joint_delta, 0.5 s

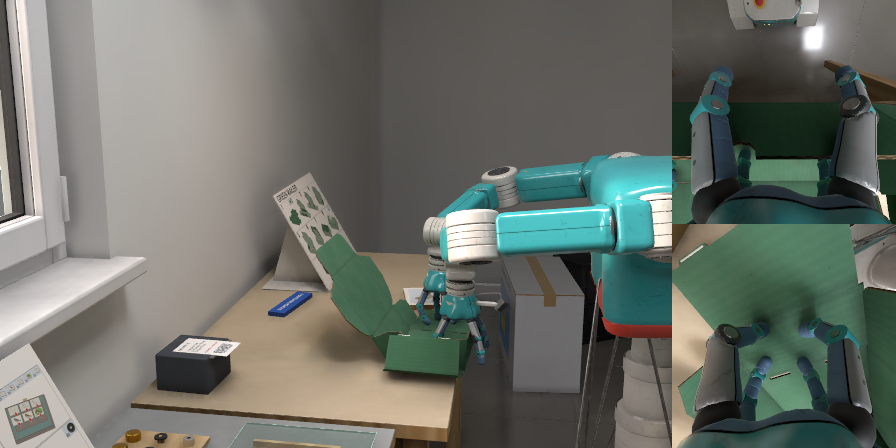R joints 75 42 -80 95 80 -78 -39, 463 -152 765, 0 0 -100, -31 95 0, 48, tips 0 -30 123, 30 0 123, 0 32 123, -30 0 123. L joints 87 27 -92 96 85 -71 40, 403 38 765, -1 1 -100, -68 73 1, 126, tips 0 73 123, 72 0 123, 0 -73 123, -73 0 123. Torso joints 368. Base. Camera 280 1746 1410, 22 -95 -21, -98 -22 -1

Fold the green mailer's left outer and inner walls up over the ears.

R494496496491499505494499t500499501i503500502m500499500r495500501 L491493495489492506497500t500499500i500500500m500500500r501500501 B500500500
